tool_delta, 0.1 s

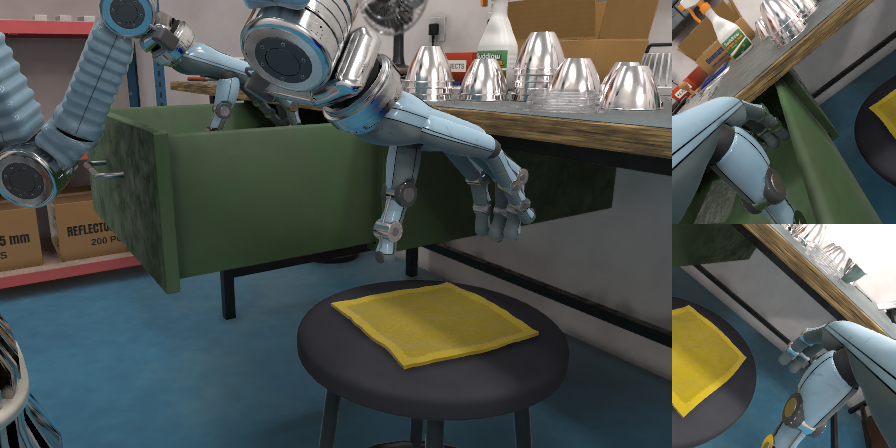R 99 161 543, 0 100 0, 83 0 56, 108, tips 16 23 126, 25 155 127, 7 155 127, -11 156 122, -28 156 103. L -121 114 884, 0 100 0, -83 0 -56, 108, tips 16 -23 126, 25 -155 127, 7 -155 127, -11 -156 122, -28 -156 103. Camera 820, 0 27 96, 100 1 0

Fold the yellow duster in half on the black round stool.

R500500500 L500500500
